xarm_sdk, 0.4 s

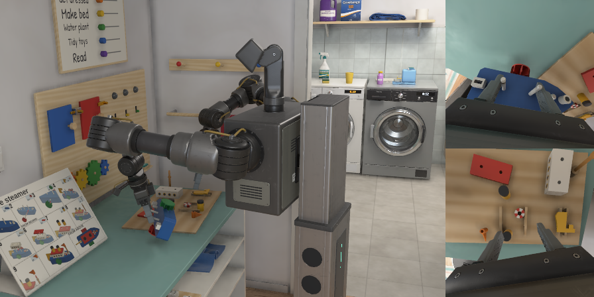R 517 -282 118, 29 8 -95, 50 -86 8, 70. L 499 68 107, -17 -19 -97, 63 -77 4, 67. Base. Camera -526 1385 792, 46 -85 -26, -88 -48 -2
right.set_servo_cartesian([517.4, -281.6, 117.9, 175.2, -16.8, 31.6])
right.set_gripper_position(541)
left.set_servo_cartesian([499.2, 67.7, 107.2, 177.5, 14.9, 38.5])
left.set_gripper_position(520)
base.move(0.0, 0.0, 0.0)

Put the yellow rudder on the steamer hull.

right.set_servo_cartesian([522.5, -369.6, 101.4, 176.7, -22.4, 23.1])
right.set_gripper_position(564)
left.set_servo_cartesian([502.8, 71.2, 116.3, 177.6, 1.9, 11.3])
left.set_gripper_position(445)
